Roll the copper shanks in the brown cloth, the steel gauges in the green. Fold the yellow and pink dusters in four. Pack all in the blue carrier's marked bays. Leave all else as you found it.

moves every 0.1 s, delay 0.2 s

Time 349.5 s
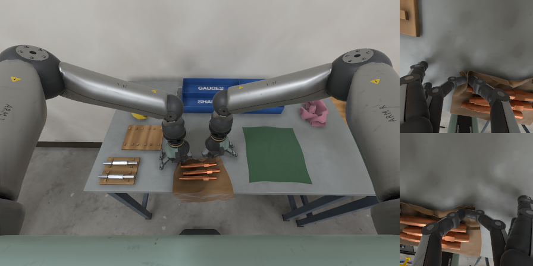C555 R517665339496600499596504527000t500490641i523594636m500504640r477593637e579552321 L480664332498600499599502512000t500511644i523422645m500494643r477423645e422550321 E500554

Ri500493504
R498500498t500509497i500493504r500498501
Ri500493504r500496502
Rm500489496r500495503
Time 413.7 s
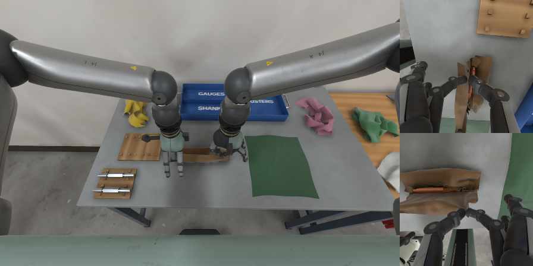C555 R523637327498600501600502499000t500490644i523577645m500507644r477577645e589532316 L480641328500600500501500600000t500512644i523421645m500495643r477423645e414540318 E500554

R500488509m500483492 L500488509
R500489509499500500500 L500489509e502489499
R500490508 L500490508e504487499
R500492506t500513494 L500492505e504488499
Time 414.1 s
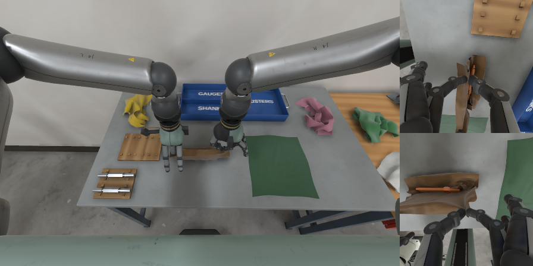C555 R524633331498600501600502499000t500490644i523577645m500507644r477577645e589529316 L479637332500600500501500600000t500512644i523421645m500495643r477423645e414537317 E500554

R500494504 L500494503e505492500
Le503495500
R500498499
hold
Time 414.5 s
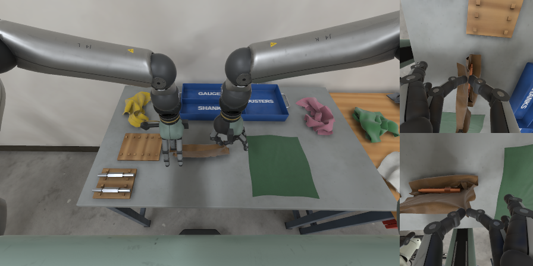C555 R523630334498600500600502499000t500490644i523577645m500506645r477577645e589528315 L479633335500600500501500600000t500512644i523421645m500495643r477423645e415532317 E500554

hold
hold
hold
R500502495 L500501495
R500505491 L500504491
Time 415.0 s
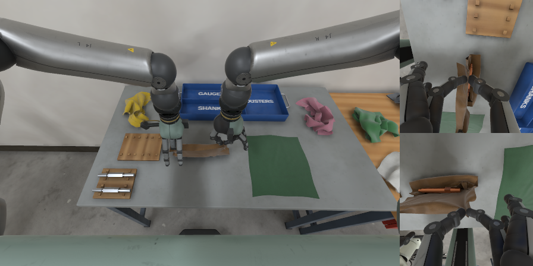C555 R523630334498600500600502499000t500490644i523577645m500507645r477577645e589527315 L479633335500600500501500600000t500512644i523421645m500495643r477423645e415531317 E500554

R500508486 L500509487
R500511482 L500512483
R500514479 L500513480
R500515478501500500500 L501514479
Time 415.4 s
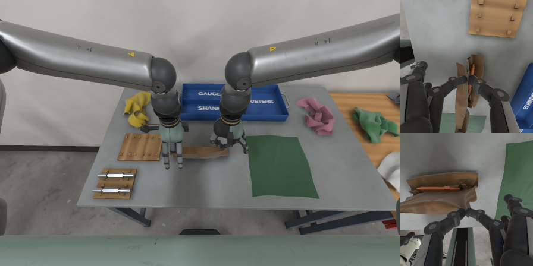C555 R523632331498600500600502499000t500490644i523577645m500507645r477577645e589529316 L479636332500600500501500600000t500512644i523421645m500495643r477423645e415533317 E500554

R500513480 L500514481
R500513481 L500512483
R500513482 L500511483
R500512482e496507502 L500511484
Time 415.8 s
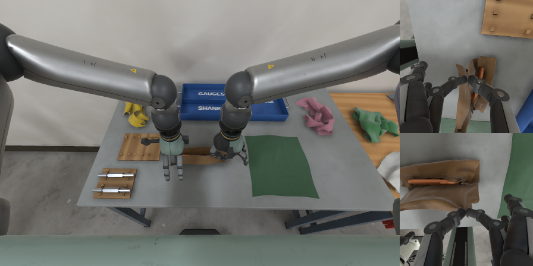C555 R523638322498600501600502499000t500490644i523577645m500507645r477577645e589533317 L479642324500600500501500600000t500512644i523421645m500495643r477423645e415537318 E500554

R500512483 L500511485
R500512484 L500511485
R500513484 L500512487e503507502
R500514486 L500513488
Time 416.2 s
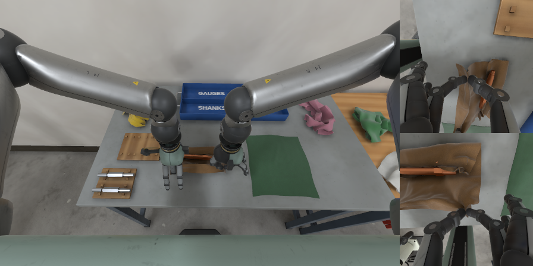C555 R523644315498600500600502499000t500490644i523577645m500507645r477577645e588536318 L479647318500600500501500600000t500512644i523421645m500495643r477423645e415541318 E500554

R500515488 L499514489
R500517488 L499516489
R500517489 L500516490
R500517490 L500514491
